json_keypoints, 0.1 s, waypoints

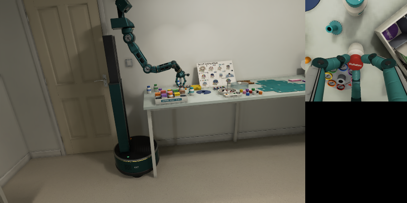R 557 -50 941, 0 0 -100, -96 -30 0, 28, tips 0 -23 152, 18 10 152, -20 12 152. Base. Camera 169 -1840 1396, 4 95 -31, 99 -7 -9
{"arm": {"points": [557.0, -50.0, 1061.3, 580.4, -42.8, 941.4, 534.5, -57.0, 941.2], "thumb": [0.0, -23.3, 151.8], "index": [17.9, 10.3, 152.1], "middle": [-20.0, 11.5, 152.2]}, "base": [0.0, 0.0, 0.000]}

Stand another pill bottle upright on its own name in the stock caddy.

{"arm": {"points": [546.5, -59.2, 1088.3, 562.8, -54.2, 968.4, 531.2, -64.0, 968.2], "thumb": [0.0, -11.6, 146.5], "index": [1.7, 0.8, 143.5], "middle": [-3.7, 2.0, 143.4]}}
